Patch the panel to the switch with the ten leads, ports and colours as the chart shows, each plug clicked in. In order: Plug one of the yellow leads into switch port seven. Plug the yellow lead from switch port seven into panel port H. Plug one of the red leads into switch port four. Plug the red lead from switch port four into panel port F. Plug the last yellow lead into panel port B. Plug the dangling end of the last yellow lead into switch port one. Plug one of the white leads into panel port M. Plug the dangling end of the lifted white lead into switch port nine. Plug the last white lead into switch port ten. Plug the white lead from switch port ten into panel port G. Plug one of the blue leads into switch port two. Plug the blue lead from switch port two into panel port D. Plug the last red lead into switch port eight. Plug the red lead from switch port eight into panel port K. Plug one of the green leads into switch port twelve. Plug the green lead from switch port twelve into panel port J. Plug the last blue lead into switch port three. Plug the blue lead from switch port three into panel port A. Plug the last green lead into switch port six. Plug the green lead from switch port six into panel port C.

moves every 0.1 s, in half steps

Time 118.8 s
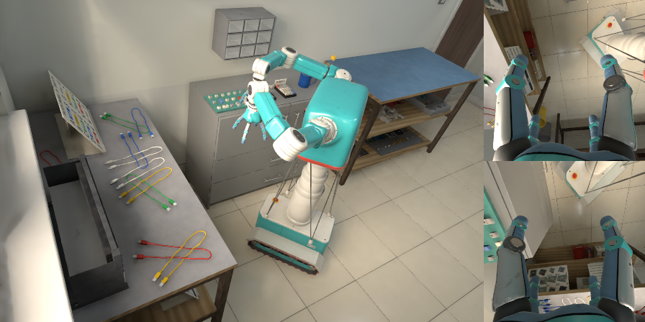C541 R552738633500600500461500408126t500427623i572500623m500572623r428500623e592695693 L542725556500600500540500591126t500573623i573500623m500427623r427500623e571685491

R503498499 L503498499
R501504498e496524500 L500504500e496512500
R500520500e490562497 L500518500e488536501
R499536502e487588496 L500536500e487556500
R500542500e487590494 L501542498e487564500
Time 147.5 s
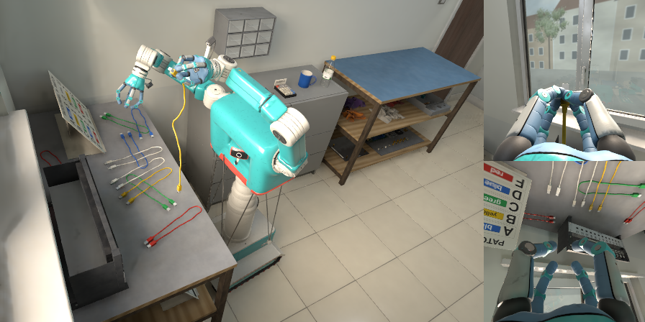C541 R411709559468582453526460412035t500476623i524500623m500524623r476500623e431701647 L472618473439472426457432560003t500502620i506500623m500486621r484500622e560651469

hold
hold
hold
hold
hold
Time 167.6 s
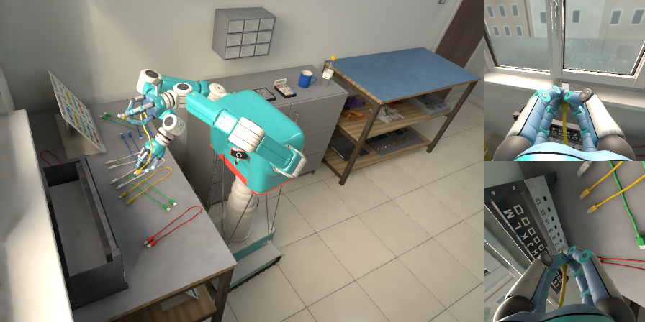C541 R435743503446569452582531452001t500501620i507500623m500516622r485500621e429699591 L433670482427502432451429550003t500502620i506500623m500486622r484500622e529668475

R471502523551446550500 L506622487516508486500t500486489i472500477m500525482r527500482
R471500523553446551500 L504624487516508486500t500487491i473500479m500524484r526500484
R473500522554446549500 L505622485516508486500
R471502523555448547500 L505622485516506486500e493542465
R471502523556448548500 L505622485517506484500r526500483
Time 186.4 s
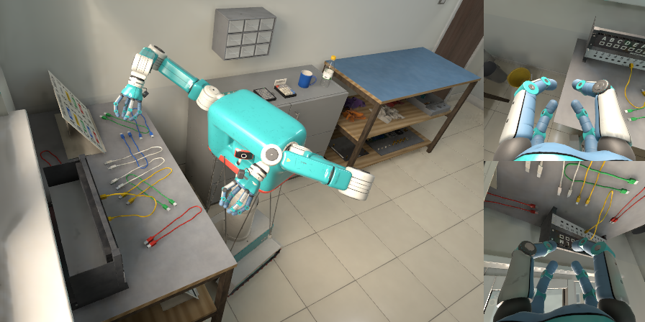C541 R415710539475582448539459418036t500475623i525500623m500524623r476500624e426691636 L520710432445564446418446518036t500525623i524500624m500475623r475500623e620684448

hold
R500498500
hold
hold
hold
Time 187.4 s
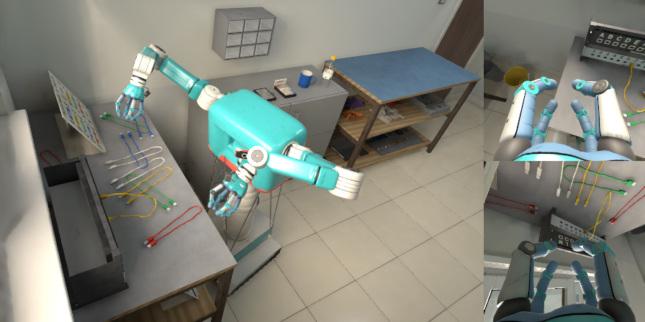C541 R416710540475582448539459418036t500475623i525500623m500524623r476500624e427691636 L508719435447565446417446517036t500525623i524500624m500475623r475500623e607681445

L402568527503496499500
L402570527501496498500e371504494
L399572528501496498500
L399572528501496498500
L402572527501496498500
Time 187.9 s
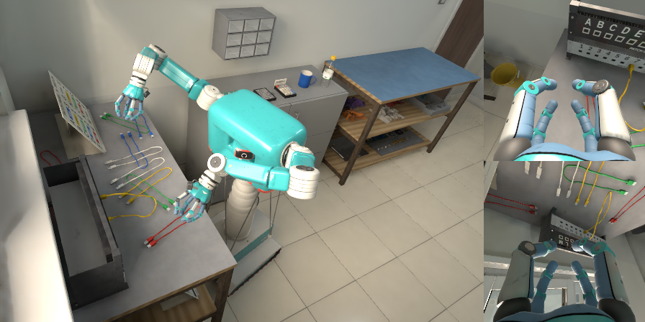C541 R416710540475582448539459418036t500475623i525500623m500524623r476500624e427691636 L481739442450567445416448512036t500525623i524500624m500475623r475500623e572684444

L404572526503496499500
L411572525502496501500
L430572519500498500500
L454574513500498500500
L477572506
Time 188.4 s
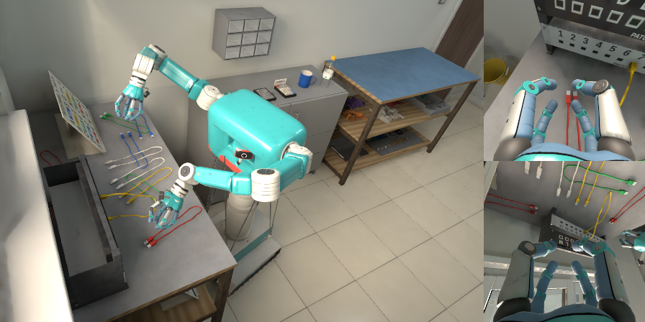C541 R416710540475582448539459418036t500475623i525500623m500524623r476500624e427691636 L460760448453568444415449509036t500525623i524500624m500475623r475500623e547698450

L491570504
L499552502
L502534501
L502514501
hold
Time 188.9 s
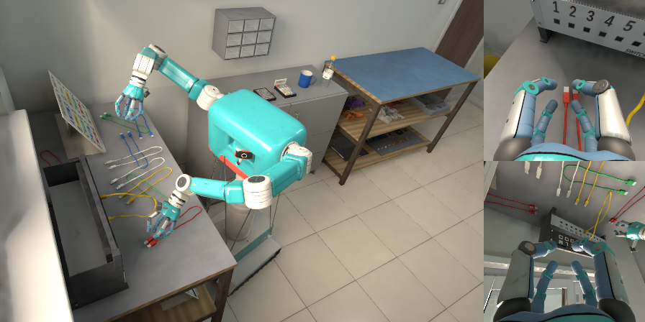C541 R416710540475582448539459418036t500475623i525500623m500524623r476500624e427691636 L459773448453568444415448509036t500525623i524500624m500475623r475500623e544706450

hold
hold
hold
hold
hold
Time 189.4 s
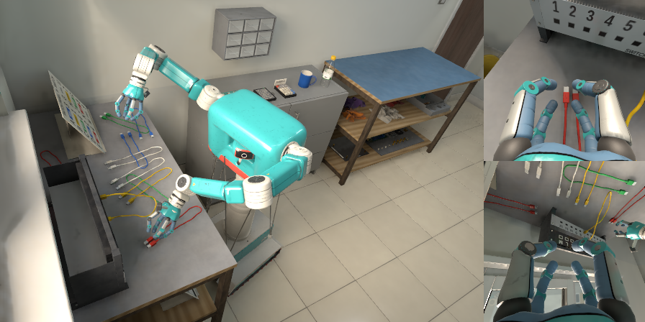C541 R416710540475582448539459418036t500475623i525500623m500524623r476500624e427691636 L459773448453568444415448509036t500525623i524500624m500475623r475500623e544706450

L508510506500502500500
L514524512
L520534514500504500500e502510496
L520536514
L513530509500502500500
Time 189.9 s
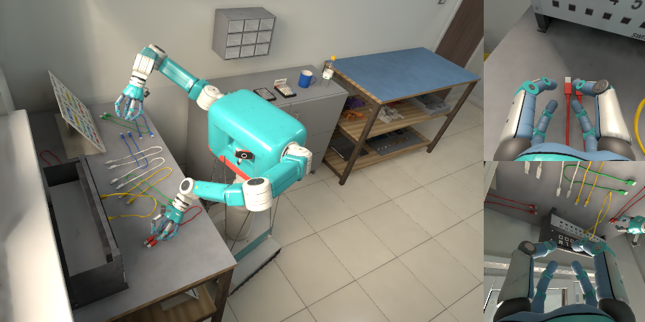C541 R416710540476582448539459418036t500475623i525500623m500524623r476500624e427691636 L462780451451568445415448511036t500525623i524500624m500475623r475500623e544708449

L506526505
L500520504
L497514505
L493506510
L489500513
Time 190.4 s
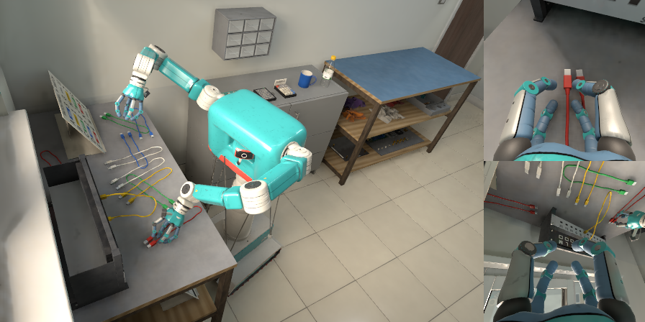C541 R416710540475582448539459418036t500475623i525500623m500524623r476500624e427691636 L462785452451568446415448511036t500525623i524500624m500476623r476500623e542712450

L490492511
L492484507r499500500
L493472501
L495464493
L491460482
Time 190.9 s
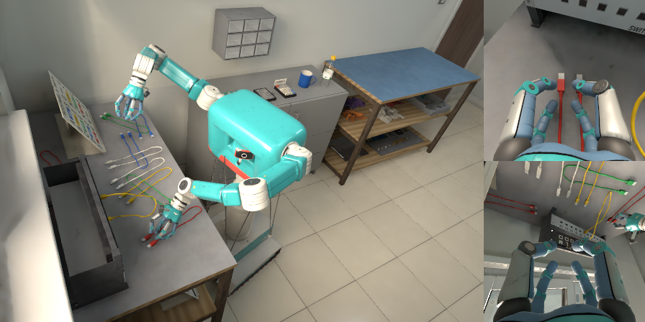C541 R416710540475582448539459418036t500475623i525500623m500524623r476500624e427691636 L459781453451568446415448511036t500525623i524500624m500475623r475500623e542710451

L487464473
L487468473
L490474479
L495484488
hold
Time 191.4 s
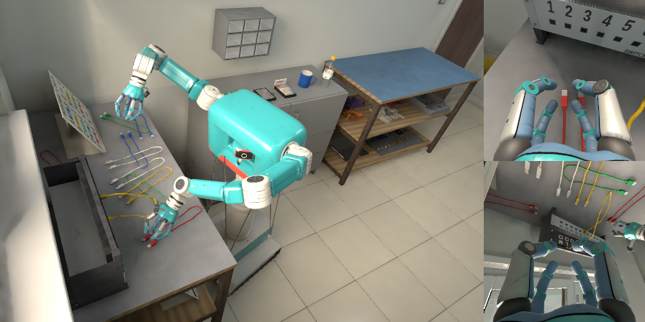C541 R416710540475582448539459418036t500475623i525500623m500524623r476500624e427691636 L456774447451568446415448511036t500525623i524500624m500475623r475500623e543706450

hold
hold
hold
hold
hold
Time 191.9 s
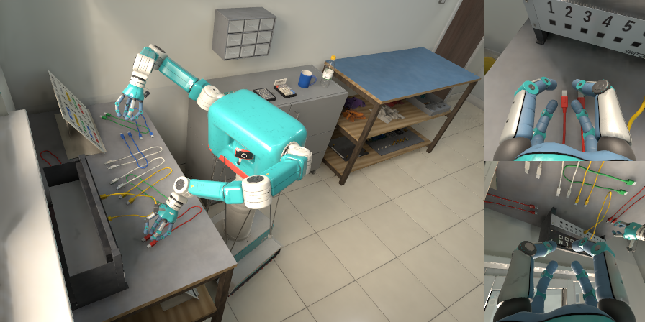C541 R416710540475582448539459418036t500475623i525500623m500524623r476500624e427691636 L456774447451568446415448511036t500525623i524500624m500475623r475500623e543706450

L502502501500508500500
L500508500500518500500
L499516497500528500500
L498522495499538502500
L499524497499538502500
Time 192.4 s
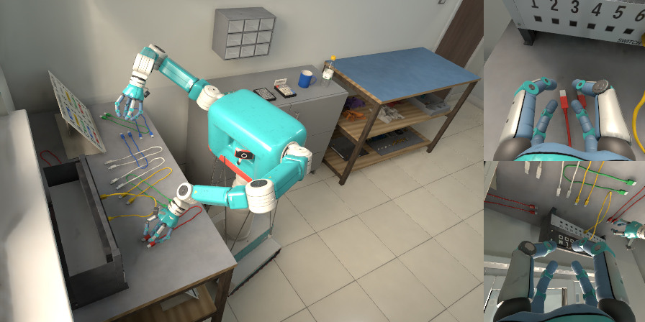C541 R416710540476582448539459418036t500475623i525500623m500524623r476500624e427691636 L455778447441568456419448528036t500525623i524500624m500475623r475500623e547708447

L499524497500530500500
L498522499500520500500
L500522500
L502516501500494500500
L503510504500480500500
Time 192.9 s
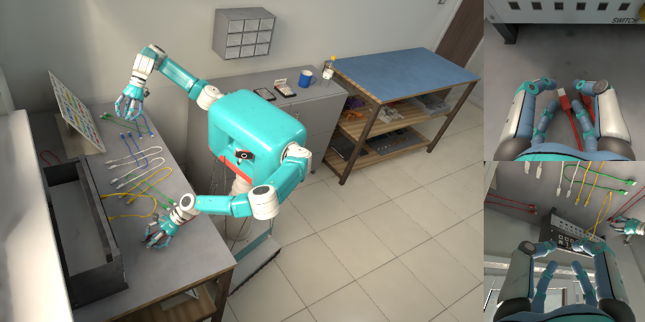C541 R416710540475582448539459418036t500475623i525500623m500524623r476500624e427691636 L455785446436568465423449539036t500525623i524500624m500475623r475500623e549712445

L505504507500464500500
L505500507500456500500
L504498506500462500500
L503498504500474500500
L504498502
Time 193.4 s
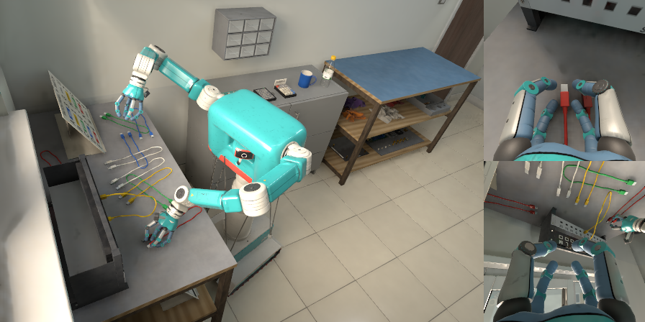C541 R416710540475582448539459418036t500475623i525500623m500524623r476500624e427691636 L456785447450568447415448513035t500525623i524500624m500476623r475500623e542715450

L502498501500496500500t500495500i495500500m500503500r504500500
L502500501i494500500m500504500r505500500
L501500503t500494500i494500500m500504500
L503500504t500495500i494500499m500504500r505500500
L503502504t500495500i494500499m500504500r505500500
